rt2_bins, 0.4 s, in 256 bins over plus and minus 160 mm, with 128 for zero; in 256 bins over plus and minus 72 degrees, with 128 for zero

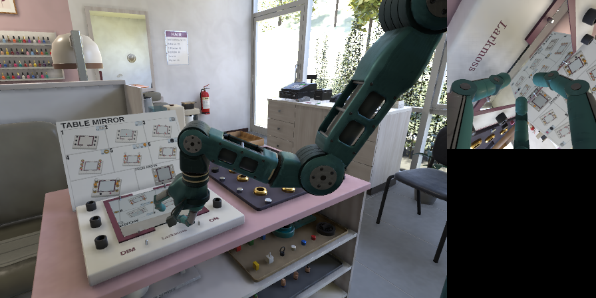R 433 351 74, 69 14 -71, 69 15 71, 36, tips 0 -26 153, 23 13 153, -22 13 153. Base. Camera -143 560 427, 80 -52 -30, -55 -84 -2

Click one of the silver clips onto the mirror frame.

0 124 128 137 128 128 128 193 128 128 128 128 128 128 128 128 128 128 128 128
